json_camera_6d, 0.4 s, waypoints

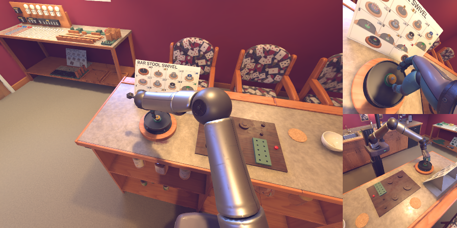R -78 -5 899, 1 66 75, 45 -68 58, 46, tips 15 16 124, 23 77 125, 6 77 125, -10 41 66, -21 39 60. Base. Camera 774, 0 -68 -73
{"arm": {"position": [-0.078, -0.005, 0.899], "rotation": [-0.892, -0.334, 0.305, 0.452, -0.677, 0.581], "gripper": 0.046, "thumb": [0.015, 0.016, 0.124], "index": [0.023, 0.077, 0.125], "middle": [0.006, 0.077, 0.125], "ring": [-0.010, 0.041, 0.066], "little": [-0.021, 0.039, 0.060]}, "base": [0.000, 0.000, 0.000]}

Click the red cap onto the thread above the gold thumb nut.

{"arm": {"position": [0.059, 0.013, 0.869], "rotation": [-0.896, -0.326, 0.303, 0.444, -0.675, 0.589], "gripper": 0.046, "thumb": [0.015, 0.016, 0.124], "index": [0.023, 0.078, 0.125], "middle": [0.006, 0.077, 0.125], "ring": [-0.010, 0.041, 0.065], "little": [-0.021, 0.039, 0.060]}, "base": [0.000, 0.000, 0.000]}
